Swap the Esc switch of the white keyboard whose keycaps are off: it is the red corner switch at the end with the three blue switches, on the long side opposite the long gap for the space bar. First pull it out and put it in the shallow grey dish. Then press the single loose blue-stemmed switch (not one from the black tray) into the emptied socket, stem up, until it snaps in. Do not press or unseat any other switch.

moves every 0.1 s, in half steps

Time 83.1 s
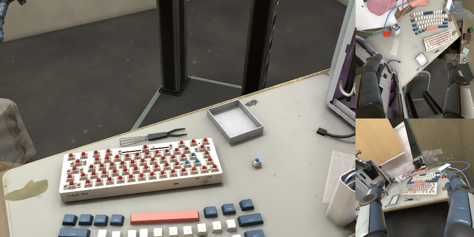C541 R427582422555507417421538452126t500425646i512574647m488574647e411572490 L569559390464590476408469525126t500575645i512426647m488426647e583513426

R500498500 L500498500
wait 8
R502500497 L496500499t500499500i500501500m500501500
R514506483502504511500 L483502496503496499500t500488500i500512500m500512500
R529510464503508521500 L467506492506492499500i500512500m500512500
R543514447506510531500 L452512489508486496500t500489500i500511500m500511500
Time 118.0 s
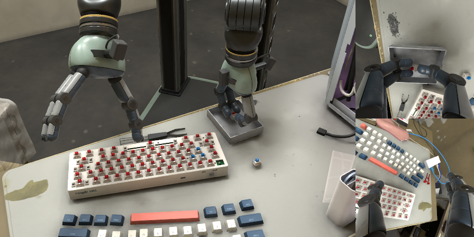C541 R467604361498571429422454457126t500425645i512574647m488574647e469559429 L528640408500600500543500410007t500514629i512489631m488490631e533573432

Lt500501500i500499500m500499500
Lt500504500i500497500m500496500
Lt500506500i500495500m500495500
Lt500503500i500495500m500494500
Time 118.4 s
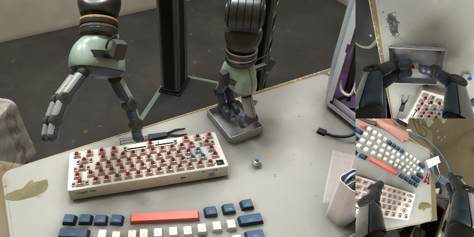C541 R467604361498571429422454457126t500425645i512574647m488574647e469559429 L528640408500600500543500410013t500517629i512487631m488487631e533574432

hold
hold
hold
hold
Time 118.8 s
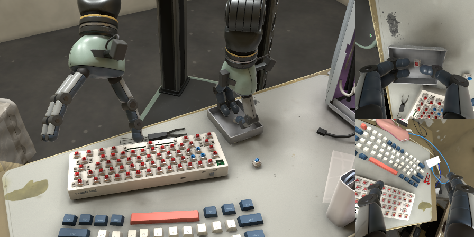C541 R467604361498571429422454457126t500425645i512574647m488574647e469559429 L528640408500600500543500410017t500518629i512483631m488483631e533574432

hold
hold
hold
hold
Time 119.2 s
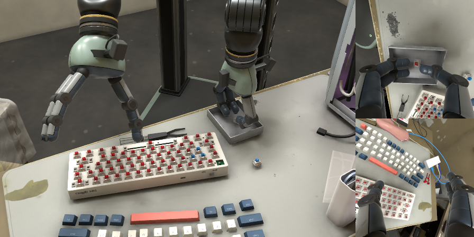C541 R467604361498571429422454457126t500425645i512574647m488574647e469559429 L528640408500600500543500410017t500518629i512483631m488483631e533573432

hold
hold
hold
hold
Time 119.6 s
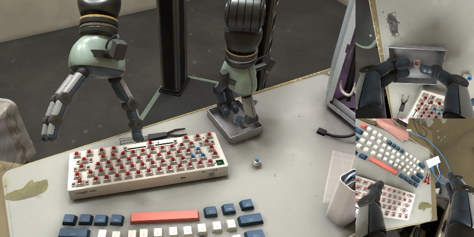C541 R467604361498571429422454457126t500425645i512574647m488574647e469559429 L528640408500600500543500410017t500518629i512483631m488483631e533573432

hold
hold
hold
hold
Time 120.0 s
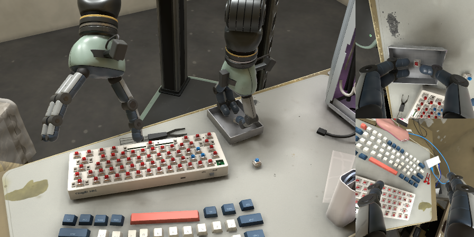C541 R467604361498571429422454457126t500425645i512574647m488574647e469559429 L528640408500600500543500410017t500518629i512483631m488483631e533574432

L502472494t500501500
L504444483
L512432457
L518442430
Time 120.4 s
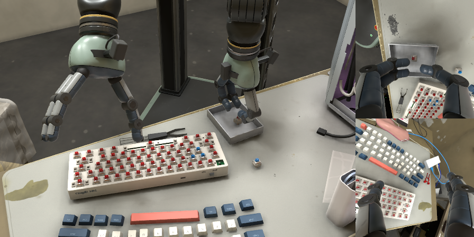C541 R467604361498571429422454457126t500425645i512574647m488574647e469559429 L528634405500600500543500410018t500518629i512483631m488483631e533568430

L524464406500502500500
L527484395
L526502397
L524516406
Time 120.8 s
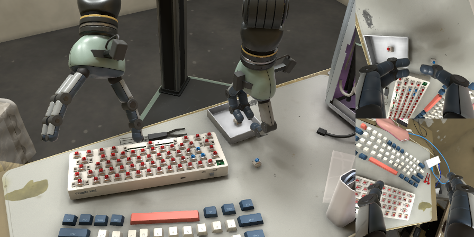C541 R467604361498571429422454457126t500425645i512574647m488574647e469559429 L533630389500600501542501409018t500518629i512483631m488483631e536565413

L517528427
L512534450
L507526476
hold
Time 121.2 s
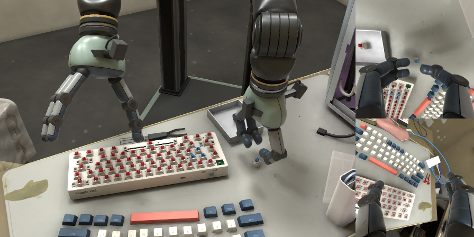C541 R467604361498571429422454457126t500425645i512574647m488574647e469559429 L535634379500600501542501409018t500518629i512483631m488483631e538570403

hold
L499498502
hold
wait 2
L498510499
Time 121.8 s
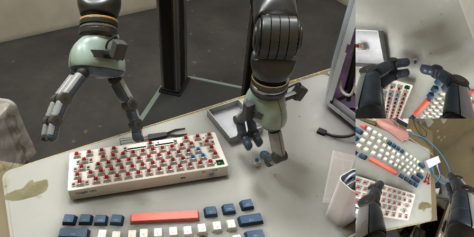C541 R467604361498571429422454457126t500425645i512574647m488574647e469559429 L535635378500600500542500409018t500518629i512483631m488483631e538570403

L498522499
L498528499
L500526500
L500520500
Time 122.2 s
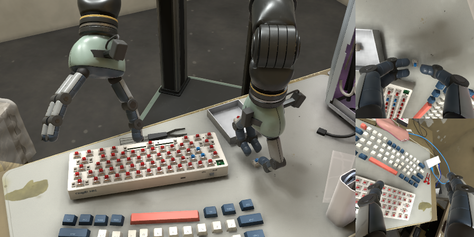C541 R467604361498571429422454457126t500425645i512574647m488574647e469559429 L535639378500600500542500409018t500518629i512483631m488483631e538574402

L500514500
L500508500
L499504502
hold
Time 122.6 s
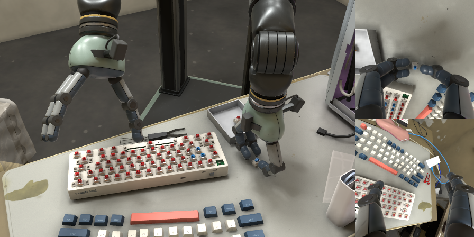C541 R467604361498571429422454457126t500425645i512574647m488574647e469559429 L535642378500600500542500409018t500518629i512483631m488483631e538576402

Lt500495501i500506500m500505500
L500498500
Lt500495500m500505500
Lt500496500i500506499m500505500
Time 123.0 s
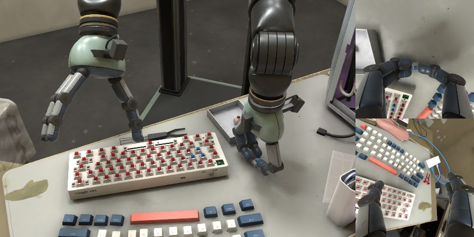C541 R467604361498571429422454457126t500425645i512574647m488574647e469559429 L535642378500600500542500409009t500514630i512488631m488487631e538576402

Lt500497500i500506500m500505500
Lt500499500m500505500
Lt500500499i500501499m500501499
Lt500499497i500501497
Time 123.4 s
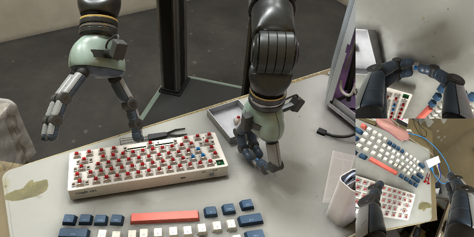C541 R467604361498571429422454457126t500425645i512574647m488574647e469559429 L535642378500600500542500409006t500514631i512491632m488490632e538576402

hold
Lt500496499i500503499m500502499
hold
hold
